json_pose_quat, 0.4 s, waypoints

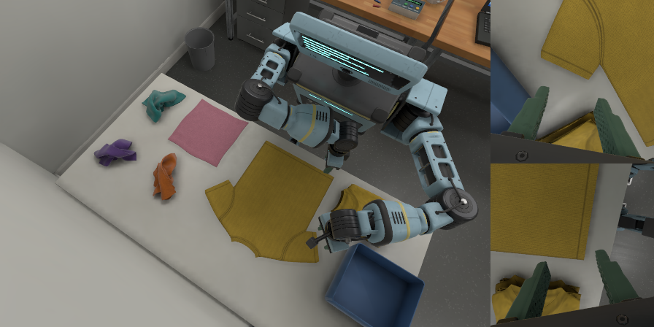R 291 92 935, 0 0 -100, -94 -33 0, 52. L 550 200 953, -1 0 -100, -70 -71 1, 52. Base. Camera 830 57 1898, -35 -22 -91, -53 84 1
{"right": {"position": [0.291, 0.092, 0.935], "rotation": [0.001, -0.817, 0.577, 0.000], "gripper": 0.052}, "left": {"position": [0.550, 0.200, 0.953], "rotation": [0.001, 0.925, -0.381, -0.007], "gripper": 0.052}, "base": [0.000, 0.000, 0.000]}

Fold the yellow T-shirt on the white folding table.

{"right": {"position": [0.293, 0.126, 0.871], "rotation": [0.000, -0.741, 0.671, 0.000], "gripper": 0.043}, "left": {"position": [0.557, 0.207, 0.876], "rotation": [0.000, 0.889, -0.458, -0.005], "gripper": 0.043}}
